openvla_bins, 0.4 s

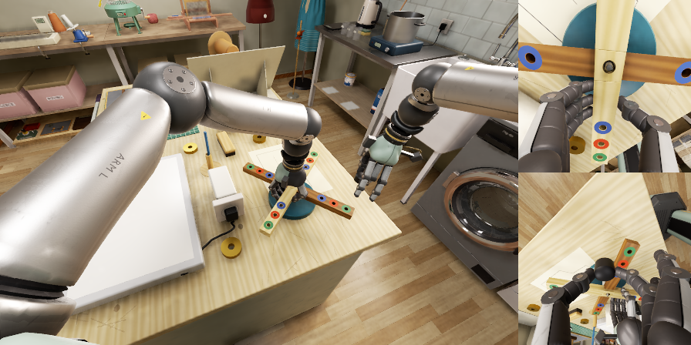R 314 7 680, -21 65 73, -19 71 -68, 25, tips 0 -22 145, 23 78 145, 0 21 146, -23 79 145. L 94 75 741, -1 66 75, 86 39 -33, 29, tips 0 25 144, 23 -22 147, 0 -22 146, -23 -22 146. Base. Head 8 46. Camera 672, 0 -69 -72

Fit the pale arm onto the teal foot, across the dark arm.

128 128 128 128 128 128 21 128 128 128 128 128 128 128 128 128 128 128 128 129 131 132 128 128 128 29 128 128 128 128 128 128 128 128 128 128 128 128 128 128 128 128 128
